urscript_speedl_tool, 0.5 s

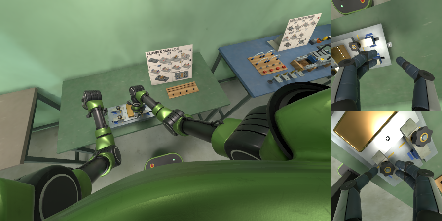R -196 863 403, 5 99 13, 35 -14 93, 38, tips 0 -28 145, 12 27 147, -12 27 147. L -472 786 356, 1 100 0, -100 1 4, 41, tips 0 30 145, 12 -29 146, -12 -29 147. Base. Camera 957, 0 90 43, 100 0 0

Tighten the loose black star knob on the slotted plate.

speedl(in_tool([0.000, 0.007, 0.002, 0.00, 0.30, -2.17]), a=5) # right
rq_move(178) # right
set_thumb([0.000, 0.000, 0.000]) # right
set_index([0.000, 0.000, 0.000]) # right
set_middle([0.000, 0.000, 0.000]) # right
speedl(in_tool([0.000, 0.000, 0.000, 0.00, 0.00, 0.00]), a=5) # left
rq_move(171) # left
set_thumb([0.000, 0.000, 0.000]) # left
set_index([0.000, 0.000, 0.000]) # left
set_middle([0.000, 0.000, 0.000]) # left
set_base([0.000, 0.000, 0.000])
